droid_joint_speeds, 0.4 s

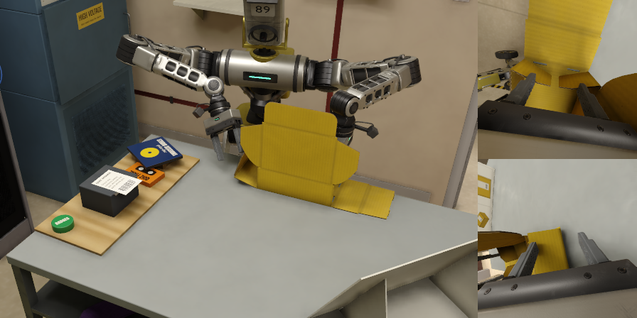R joints 120 36 -113 130 -117 51 128, 424 -29 77, 56 39 -73, -16 -81 -56, 71. L joints 127 54 -121 98 -70 87 117, 446 289 81, 1 1 -100, 98 -20 1, 75. Torso joints 279. Camera 1773 284 933, -83 -18 -54, -22 98 1

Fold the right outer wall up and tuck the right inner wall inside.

[-0.13, -0.31, 0.09, -0.15, -0.33, -0.01, 0.44, 0.31, -0.01, 0.00, 0.00, 0.00, 0.00, -0.01, 0.00, 0.33, 0.003]
